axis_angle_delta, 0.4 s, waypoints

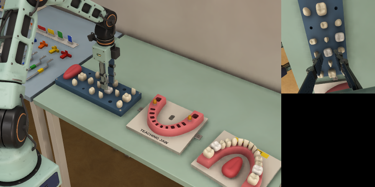R 567 112 81, 0 0 -100, 99 12 0, 38. Base. Camera -326 -671 1002, 63 44 -64, 58 -81 1

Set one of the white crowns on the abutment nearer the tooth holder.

position: -0.1 0.1 -2.8
base: 0.0 0.0 0.0
